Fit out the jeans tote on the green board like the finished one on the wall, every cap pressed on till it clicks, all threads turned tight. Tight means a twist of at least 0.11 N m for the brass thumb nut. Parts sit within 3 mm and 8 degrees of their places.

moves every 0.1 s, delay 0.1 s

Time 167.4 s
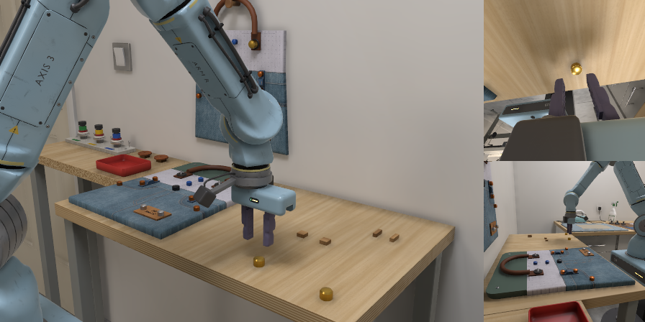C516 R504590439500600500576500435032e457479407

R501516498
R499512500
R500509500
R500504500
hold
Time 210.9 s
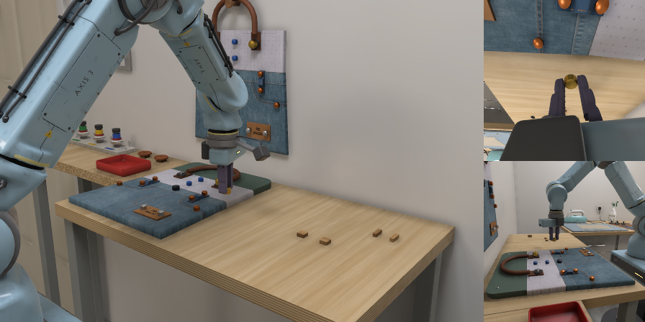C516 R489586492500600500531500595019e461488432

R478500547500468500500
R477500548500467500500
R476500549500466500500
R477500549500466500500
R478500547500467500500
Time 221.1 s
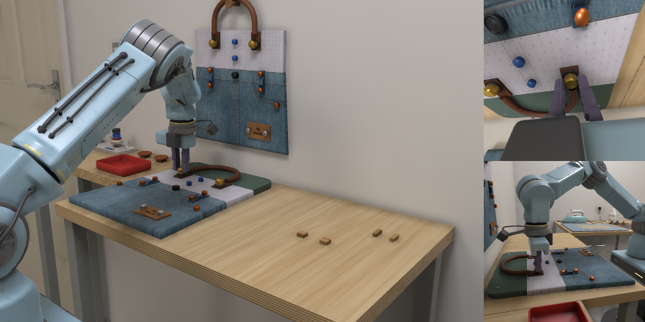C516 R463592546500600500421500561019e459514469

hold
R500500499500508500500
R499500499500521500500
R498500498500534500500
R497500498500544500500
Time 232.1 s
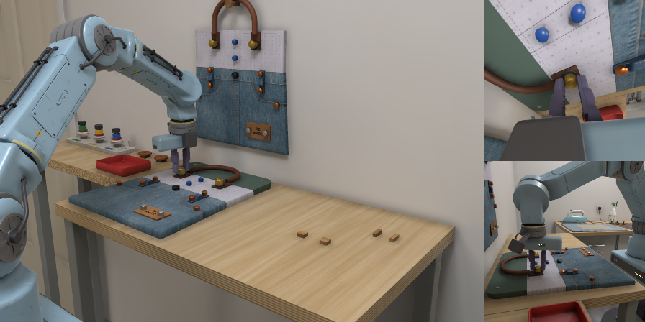C516 R463592549501600500414500450019e426511482

R501500495500555500500
R500500495500556500500
R499500495500555500500
R499500496500549500500
R499500497499539500500
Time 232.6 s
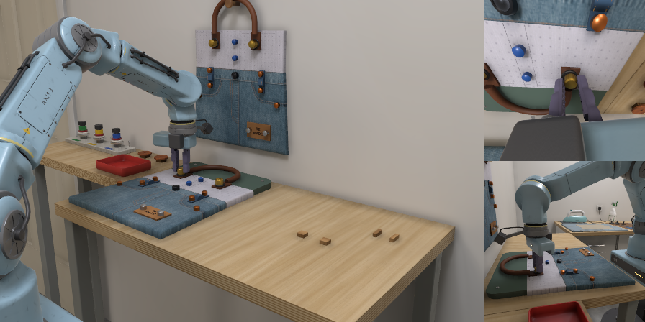C516 R463592547500600500413500549019e418513485

R499500498499524500500
R500500499500509500500
hold
hold
R500500499500500500510
R500500499500500500507
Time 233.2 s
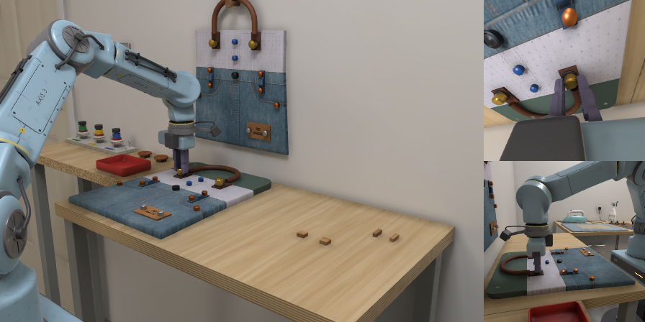C516 R463592546500600500431500573019e414514486

hold
R500500501
R501500501500496500500
R502500500500483500500
R503500501500469500500
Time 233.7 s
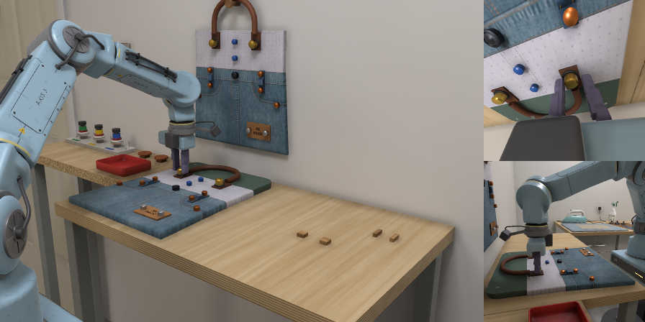C516 R463592546500600500430500571026e414514486

R503500503500456500500
R502500505500448500500
R501500506500444500500
R500500506500445500500
R498500506500445500500
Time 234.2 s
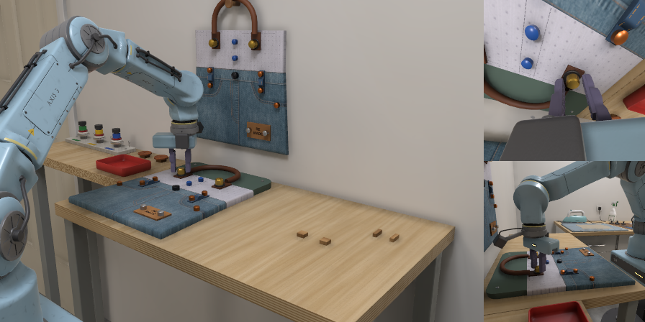C516 R464592548501600500400501496026e422512484

R497500505500444500500
R496500505500444500500
R495501504500445500500
R495500502500444501500
R494500502500445500500
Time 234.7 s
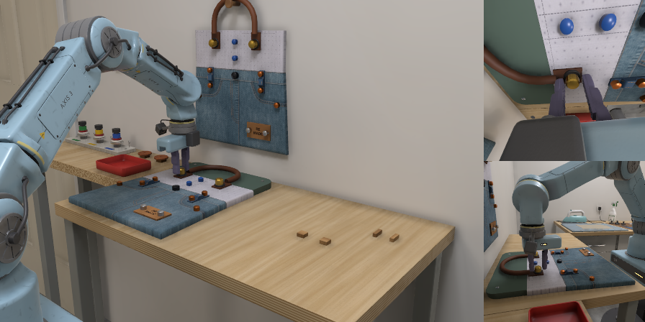C516 R463592550501600500455501411026e430511481

R495500500500446500500
R494500498500445500500
R495500497500444500500
R495500497500444500500
R496500496500444500500
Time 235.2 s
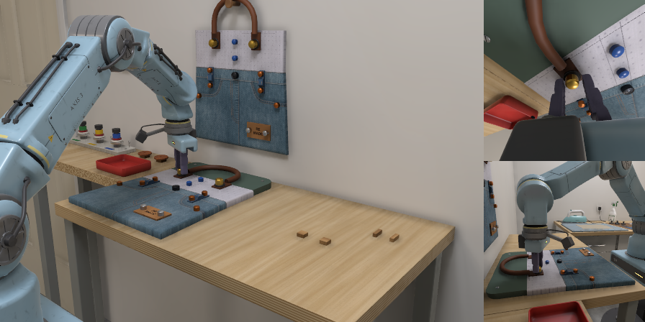C516 R460592550500600500555500416026e436509478

R497500495500444500500
R498499494500445500500
R499500494500445500500
R501500494500446500500
R502500495500446500500e518501491
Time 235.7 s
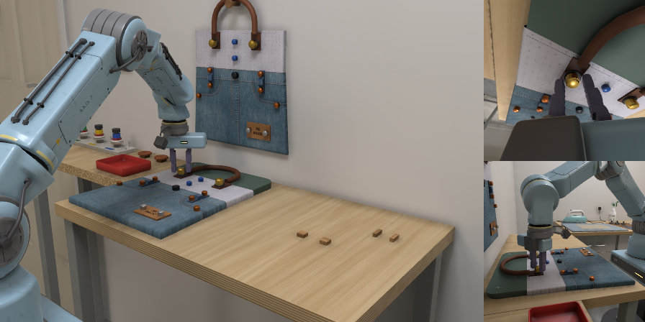C516 R458592548500600500600500508026e443508474

R503500495500447500500
R504500496501447500500
R504501497500448500500
R505501498500447500500
R505501499500448500500
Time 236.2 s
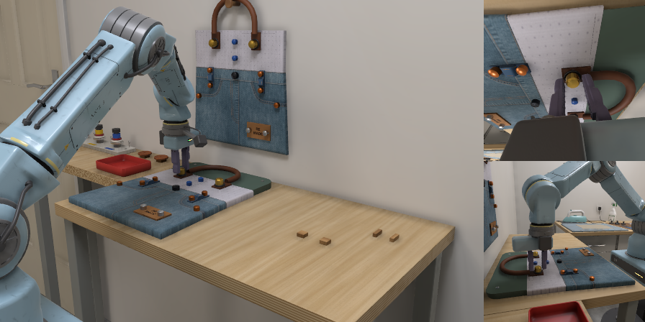C516 R460592545501600500545499589026e452509470

R505500499500449500500
R505500501500450501500
R505500502500451501500
R504501503500454500500
R502499504500461500474
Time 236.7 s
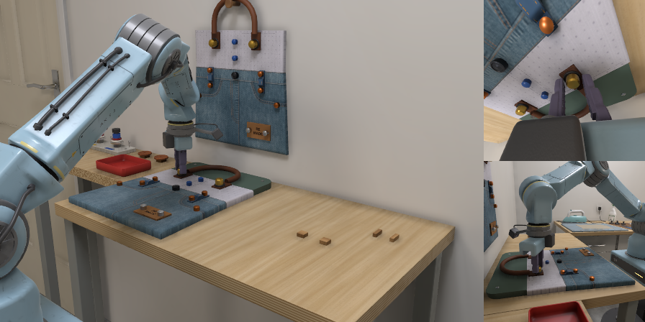C516 R463592545500600500452500588026e458512469

R500500503500474500500
hold
R500500500500498500500
hold
R500500499500509500500
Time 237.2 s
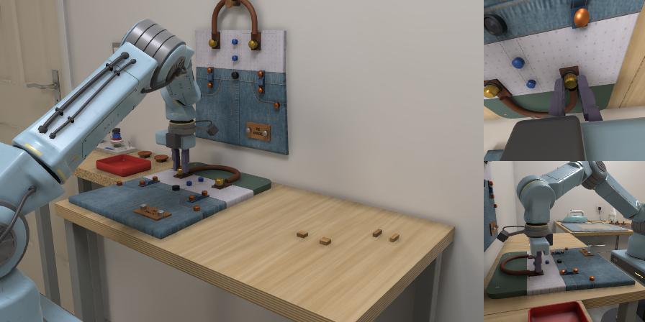C516 R463592546500600500421500562019e460514469

R499501498500523500500
R498501498500536500500e488492502
R497501498499546500500e477487505
R496501498499552500500
R496501499500552500500
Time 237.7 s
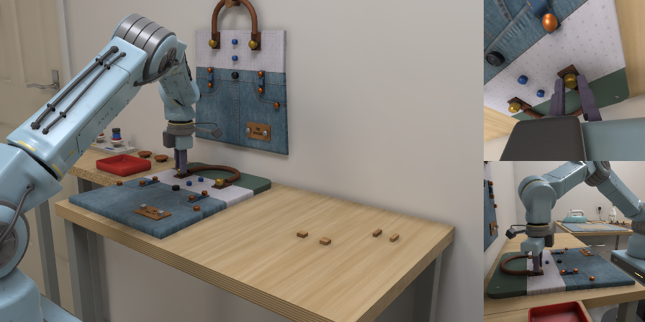C516 R462592546500600500461500592018e454511470

R496501500500552500500
R496501501500552500500
R496501501499553499500
R497501502499554499500
R497501503500555500500
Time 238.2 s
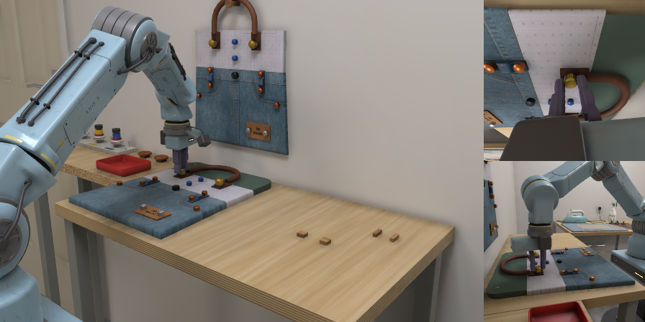C516 R460592546500600500556499583018e446508472

R498501503500556500500
R499501504500555500500
R500501504499555500500
R501501504499556500500
R502501504500555500500
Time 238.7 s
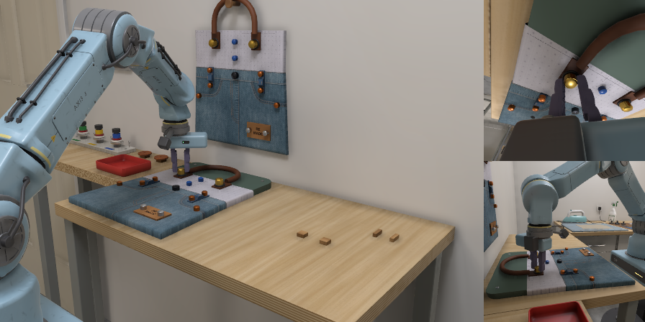C516 R459592548501600500600499494018e438507476

R502501503500554500500
R503501503500556500500
R504501502500555500500
R504501501500554500500
R505501501500555501500
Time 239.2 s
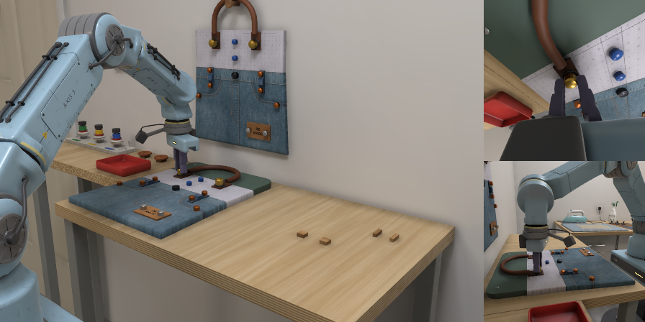C516 R460592550501600500544500410018e430509480

R505501500500554501500
R505501499500555500500
R505501498500556500500
R504501497500556500500
R504501496500555500500
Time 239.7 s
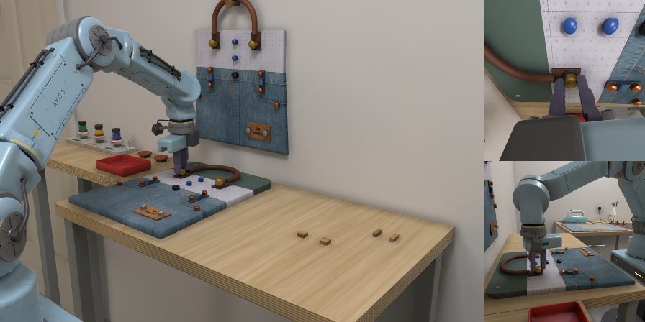C516 R462592550500600500445500417018e424512484

R503501496499554500500
R502501496499555500500
R501501495500555500500
R500501495500554500500
R500501496499552500500
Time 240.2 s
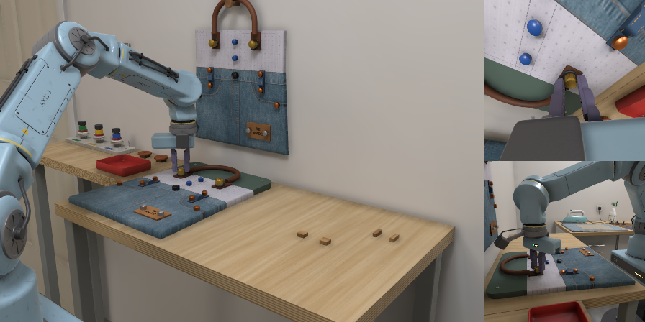C516 R463592548500600500400500506018e415515486

R500501496499544500500
R499501497500532499500
R500501498500517499500
R500501500500507500500
R501501500500503500500
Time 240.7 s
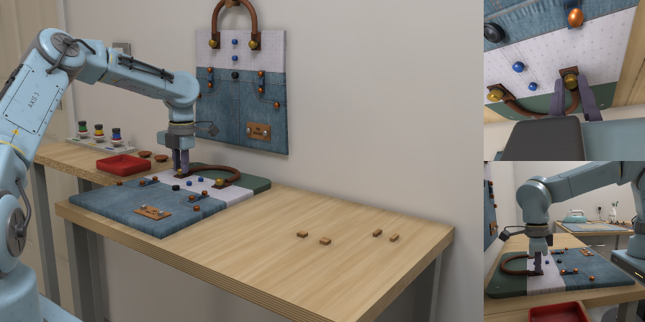C516 R463592546501600500427500568019e409518489

R501501500500503500500
R501501499500503500500
R501501499500502500500
hold
hold
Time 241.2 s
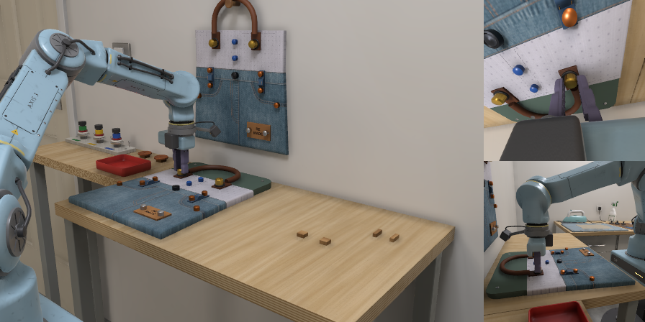C516 R463592546500600500431500573019e408518489

R500500500
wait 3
R500500500500500500510
R500500500500500500507
hold
R500500500
R501500500500497500500
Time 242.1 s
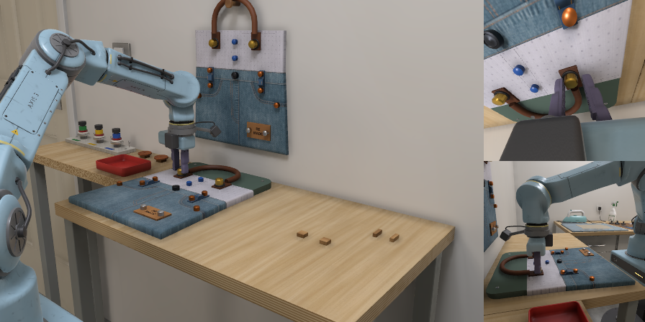C516 R463592546500600500432500573026e408518489

R502500500500486500500
R503501500500474499500
R504501502500462499500
R503500504500455500500
R501499505500451501500
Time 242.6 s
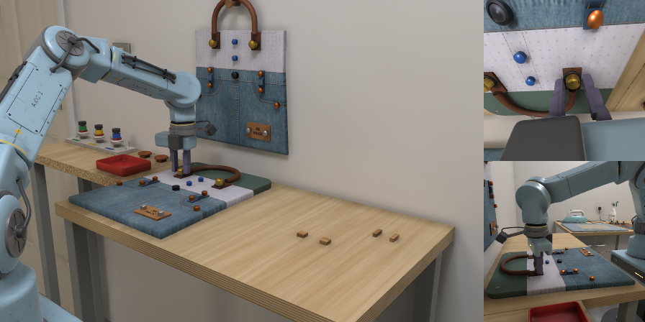C516 R464592546501600500410501543026e412517488

R500500505499451500500
R499500506500451500500
R498500505500453500500
R497499502500460500500
R496501502500470500474
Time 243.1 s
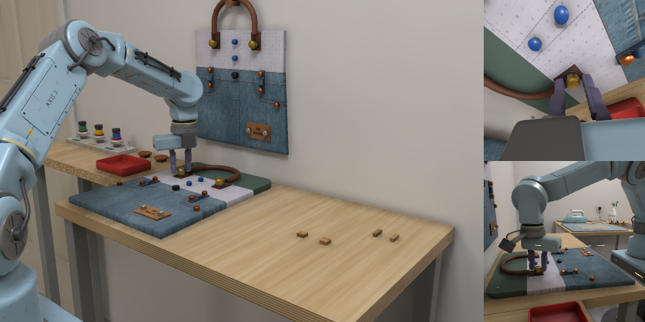C516 R464592549501600500411501454026e420514485

R497501501500485500500
R499500500500495500500
hold
hold
hold
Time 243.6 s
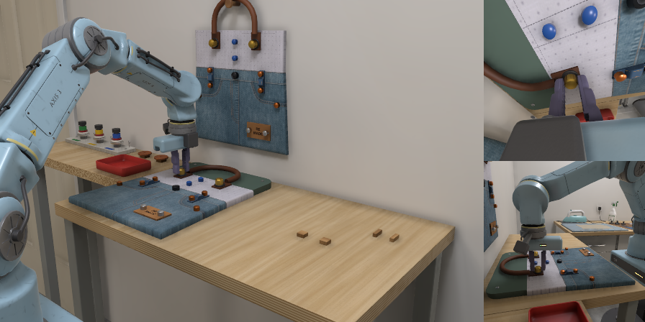C516 R463592550501600500428501431019e422513484

R501500500500503500500
R501500499500513500500
R501500498500523500500
R501500498500533500500
R502500497500537500500
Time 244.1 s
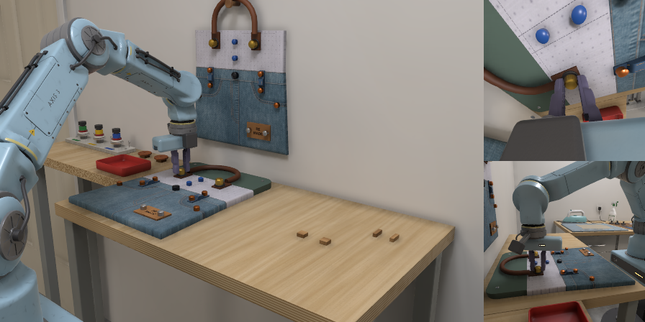C516 R463592549501600500417501445019e421513485

R501500498500527500500
R501500499500516500500
R500500499500510500500
R501500499500509500500
R500500499500509500500
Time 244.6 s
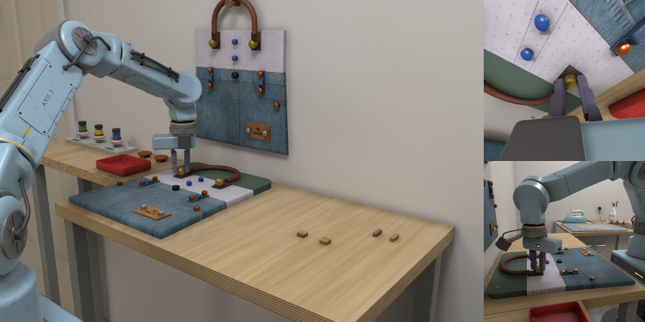C516 R463592548501600500401501485019e417514486

R500500500500509500500
R500500500500509500500
R501500500500509500500
hold
hold
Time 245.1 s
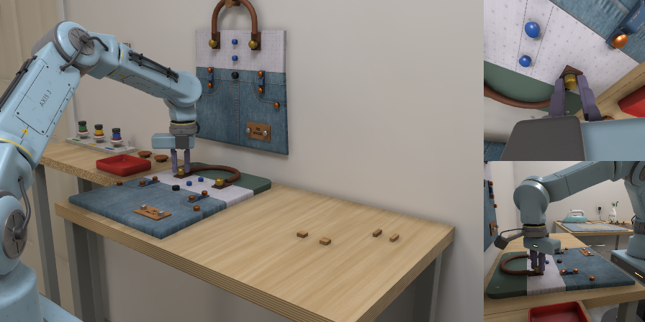C516 R463592548500600500400500501019e416515486

R501500499500502500500
R501500499500507500500
R500500499500512500500
R500500499500509499500
hold
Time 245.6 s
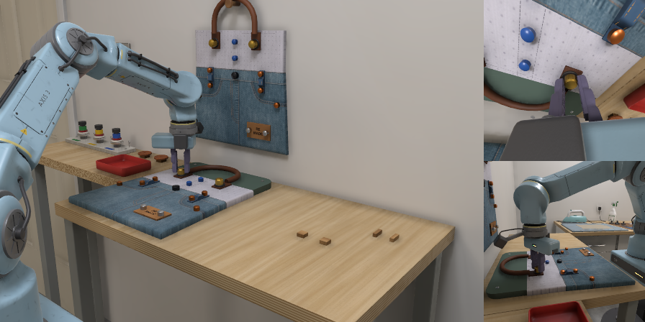C516 R463592548500600500401500512019e415515487

R501500500500501500500
hold
R501500500500501500510
hold
hold
hold
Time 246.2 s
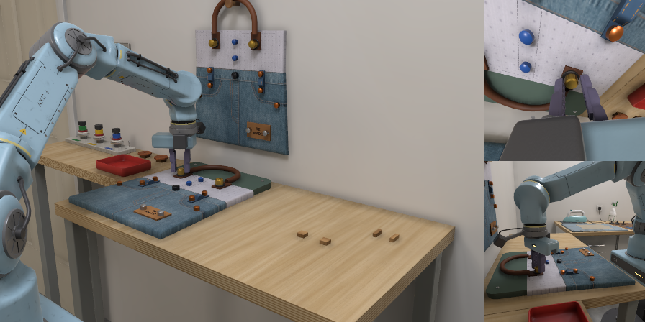C516 R464592548501600500401501515028e415515487

hold
hold
R501494500
R502487499
R501481499
R499476499500500500521
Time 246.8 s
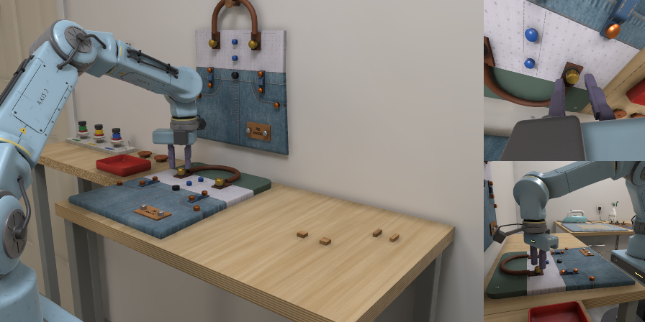C516 R464588547501600500401501515029e415514486

R494469494
R489465487
R483468479
R478472474
R477477473
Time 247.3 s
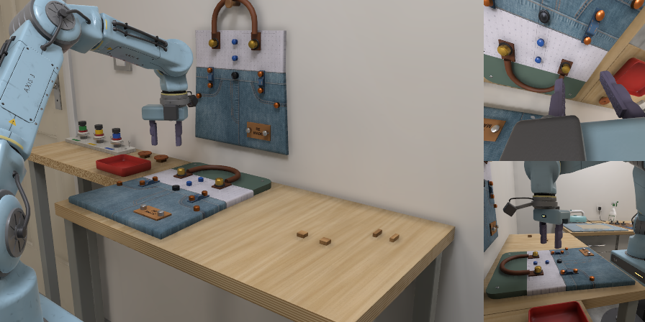C516 R458572540501600500401501515050e410503479

R481481476
R486487482
R490491488
R495495494
hold
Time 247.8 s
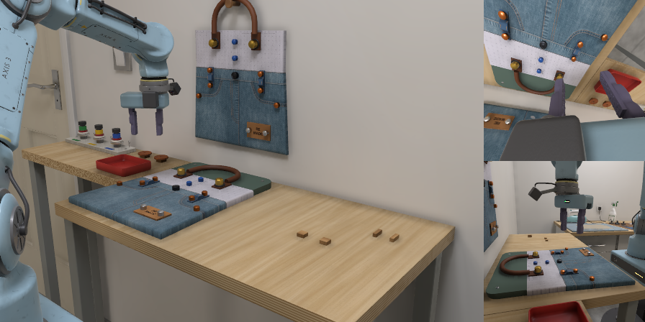C516 R450563530501600500401501515050e403492467

hold
hold
hold
hold
hold
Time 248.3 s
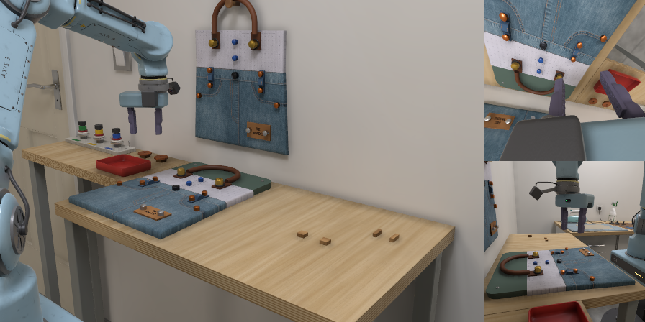C516 R450563530501600500401501515050e402491466

hold
hold
hold
